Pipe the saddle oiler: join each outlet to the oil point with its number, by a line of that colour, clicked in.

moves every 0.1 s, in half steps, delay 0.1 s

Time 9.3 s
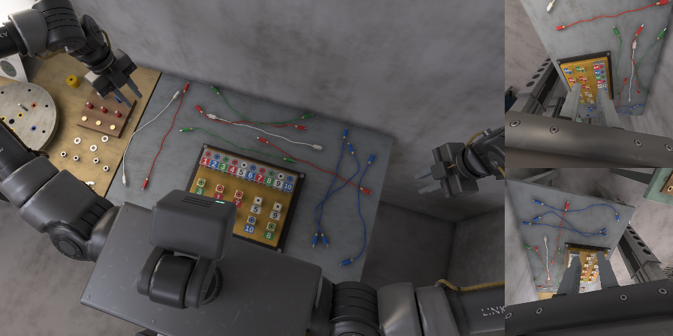C573 R592720303469595496511500401026e625645245 L414720364522595479569500572026e356632335

R500540504e500542500 L500540504e500542498
R500544502e500544500 L500542504e500542500
R500542500e500542500 L500540500e500540500
R500538498e500540500 L500538496e500540500
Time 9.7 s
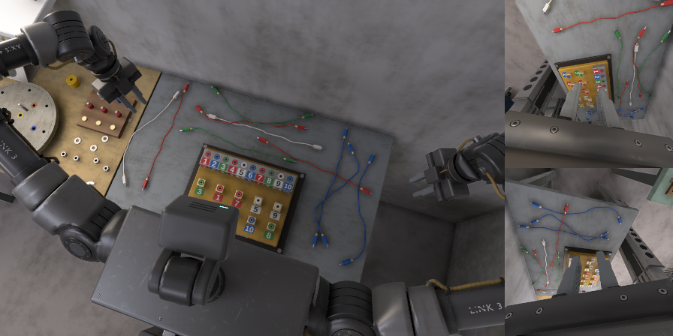C573 R592729304469595496511500401026e626653245 L414729364522595479569500572026e356640335

R500528498e498534498 L500530498e500536496
R500514500e498522498 L500516500e502524496
hold
R500500500
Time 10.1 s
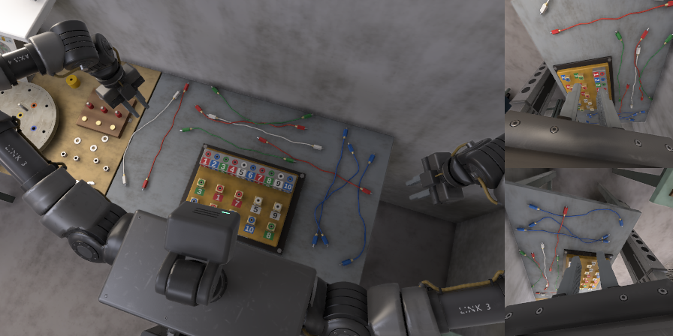C573 R592732304469595497511500401026e625658245 L414733364522595479569500572026e356645334

hold
hold
hold
B502500500
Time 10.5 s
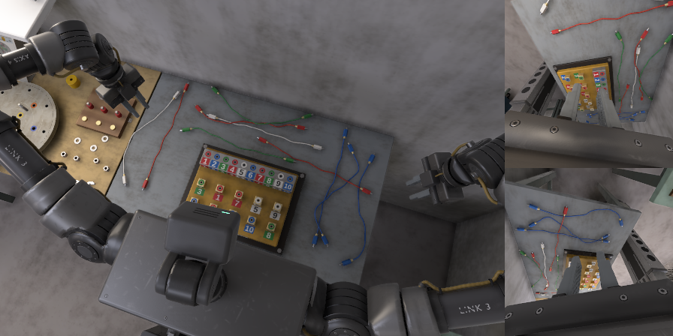C573 R592733303469595497511500401026e625658245 L414733364522595479569500572026e356645334

B510500500
B518500500
B517500500
hold
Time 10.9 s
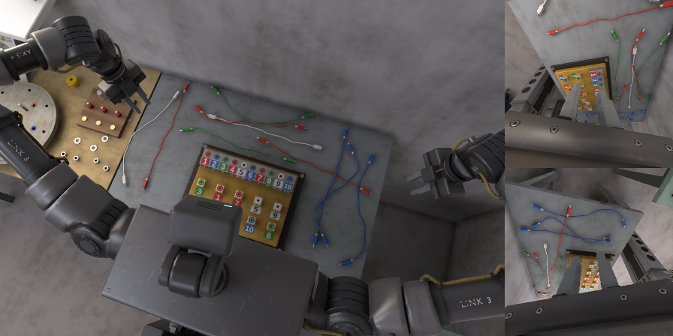C573 R594733309469595497511500401026e627658250 L416733370522595479569500572026e358645339

hold
hold
hold
hold
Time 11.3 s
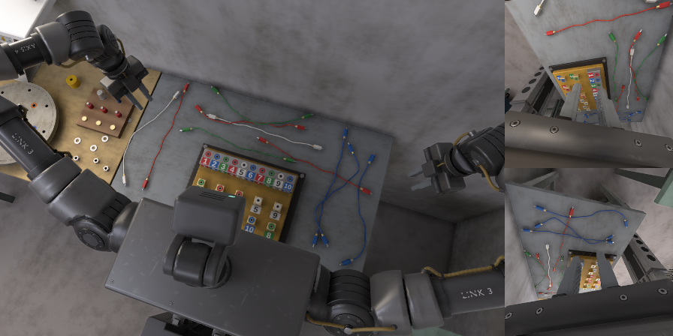C573 R594732308469595497511500401026e627658251 L415732369523595479569500572026e358645340

hold
hold
hold
hold
